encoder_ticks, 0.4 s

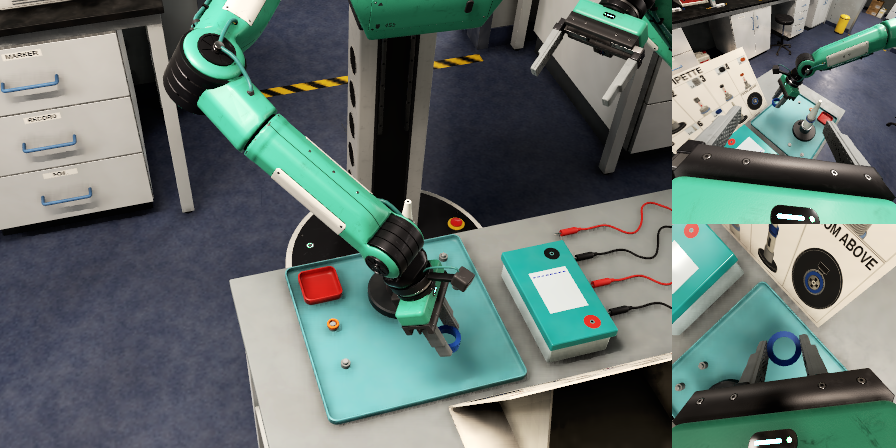R joints 92 30 -120 80 -71 35 -21, 710 -117 102, 22 42 -88, 87 -48 -1, 41. L joints 47 38 -24 135 -114 80 15, 513 107 422, 54 -68 -49, -79 -61 -3, 110. Torso joints 701. Camera 1448 -444 1191, -67 14 -73, 20 98 0
3089,2387,688,2956,1236,2447,1811,41,2582,2480,1775,3588,748,2954,2218,110,701

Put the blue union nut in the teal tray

3074,2331,594,2969,926,2351,2360,33,2598,2475,1778,3584,756,2966,2223,110,692
